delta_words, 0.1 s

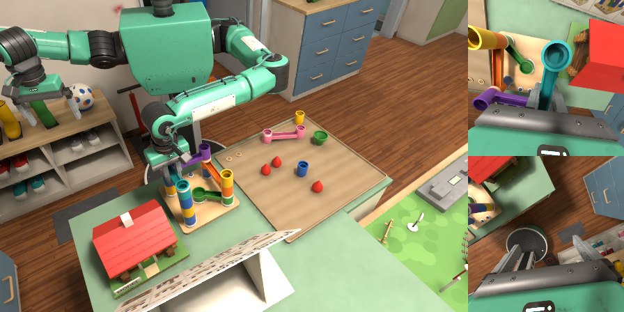R -514 490 640, 0 100 0, -97 0 -23, 110. L -185 630 539, 0 100 0, -84 0 -55, 23. Base. Camera 1561, -1 71 70, 100 1 0

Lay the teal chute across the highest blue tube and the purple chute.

R right 0 tipaway 0 L down 1 tipaway 0 open 19
